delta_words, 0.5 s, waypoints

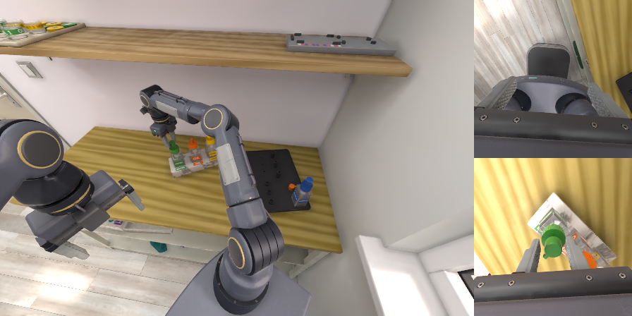R -307 540 597, 0 100 0, 34 0 94, 39. L -257 360 137, 0 100 0, 59 0 81, 110. Base. Head -54 47. Camera 729, 0 74 68, 100 0 0

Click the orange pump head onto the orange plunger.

R right 50 up 30 near 10 tipaway 0 L right 0 tipaway 0 B500500500 E501500
